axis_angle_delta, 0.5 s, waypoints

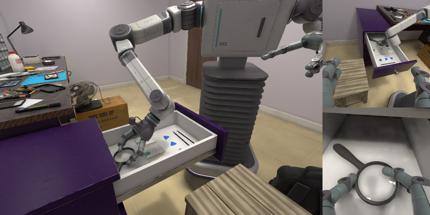R 594 -419 26, 54 -53 -65, -65 -76 8, 61, tips 0 -45 145, 12 18 143, -12 48 147. L 448 80 345, 33 -79 -52, -89 -44 11, 126, tips 0 75 145, 12 -74 147, -12 -74 147. Camera 1001 -160 423, -88 -24 -42, -25 97 -3

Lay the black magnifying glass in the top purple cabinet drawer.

right position: 0.0 0.1 -0.7; rotation: 0.69 -0.02 0.72 0.1; gripper: 4.6; thumb: 0.0 2.2 -0.4; index: 0.0 0.0 0.0; middle: 0.0 -3.2 -0.4
left position: 0.0 0.0 0.0
